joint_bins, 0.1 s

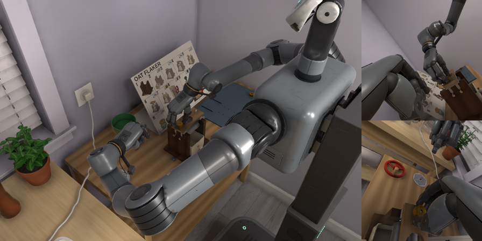R joints 50 42 -69 117 55 -54 9, 456 64 190, 0 -1 -100, 28 96 -1, 18, tips 17 30 123, 25 66 124, 6 64 124, -13 41 57. L joints 11 84 -47 98 -3 57 55, 460 240 245, 16 -65 -74, -18 72 -67, 0, tips 23 -44 80, 24 -48 124, 6 -44 75, -13 -40 67. Torso joints 756. Base. Camera -180 725 1090, 50 -52 -69, -72 -69 0

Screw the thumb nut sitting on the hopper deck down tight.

118 119 128 130 92 107 173 8 128 128 128 128 128 128 128 128 128 128 129 127 128 128 128 128 128 128 128 0 128 128 128 128 128 128 128 128 128 128 128 128 128 128 128 128
